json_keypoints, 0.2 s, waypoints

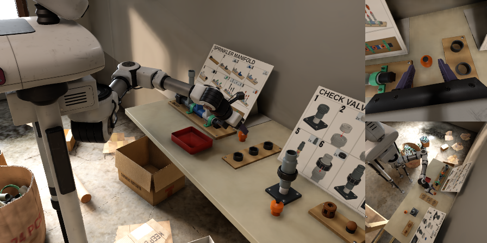R 793 -36 68, 68 5 -73, 8 -100 0, 60. Base. Camera 38 -832 664, 47 75 -47, 85 -52 1
{"arm": {"points": [711.6, -41.8, 155.6, 789.8, 4.1, 67.5, 796.2, -75.2, 67.8]}, "base": [0.0, 0.0, 0.000]}

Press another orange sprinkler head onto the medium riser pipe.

{"arm": {"points": [719.8, -41.5, 145.1, 798.0, 4.4, 57.0, 804.5, -74.9, 57.3]}}
